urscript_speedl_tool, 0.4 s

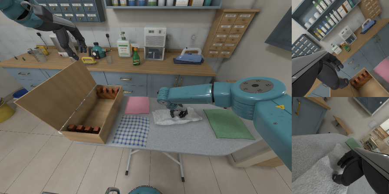R 193 503 367, 1 100 0, 99 -1 15, 32, tips 15 25 124, 21 71 125, 4 72 125. L -256 131 389, 3 98 20, -9 20 -98, 36, tips 15 -21 124, 21 -72 126, 4 -72 125. Base. Head 6 43. Camera 1398, 0 68 73, 100 0 0

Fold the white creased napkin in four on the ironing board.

speedl(in_tool([0.000, 0.000, 0.002, 0.00, 0.00, 0.00]), a=5) # right
rq_move(255) # right
set_thumb([0.003, 0.038, -0.013]) # right
set_index([-0.001, -0.031, -0.007]) # right
set_middle([0.000, -0.022, -0.004]) # right
speedl(in_tool([0.000, 0.000, 0.000, 0.00, 0.00, 0.00]), a=5) # left
rq_move(159) # left
set_thumb([0.000, 0.000, 0.000]) # left
set_index([0.000, 0.000, 0.000]) # left
set_middle([0.000, 0.000, 0.000]) # left
set_base([0.000, 0.000, 0.000])
set_head([0.00, 0.00])
